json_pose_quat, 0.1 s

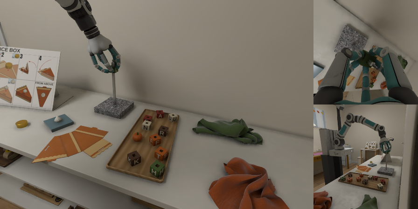R 721 -80 228, 29 -32 -90, -50 -86 14, 33, tips 0 -21 146, 26 -8 148, 17 23 147, -14 19 146, -24 -7 146. Base. Camera 34 -447 431, 87 17 -45, 23 -97 7
{"arm": {"position": [0.721, -0.080, 0.228], "rotation": [0.121, 0.945, -0.239, 0.186], "gripper": 0.033, "thumb": [0.000, -0.021, 0.146], "index": [0.026, -0.008, 0.148], "middle": [0.017, 0.023, 0.147], "ring": [-0.014, 0.019, 0.146], "little": [-0.024, -0.007, 0.146]}, "base": [0.000, 0.000, 0.000]}

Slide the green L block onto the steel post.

{"arm": {"position": [0.722, -0.079, 0.228], "rotation": [0.140, 0.934, -0.237, 0.226], "gripper": 0.018, "thumb": [0.000, -0.019, 0.145], "index": [0.019, -0.004, 0.144], "middle": [0.013, 0.016, 0.144], "ring": [-0.010, 0.018, 0.145], "little": [-0.018, -0.008, 0.144]}}
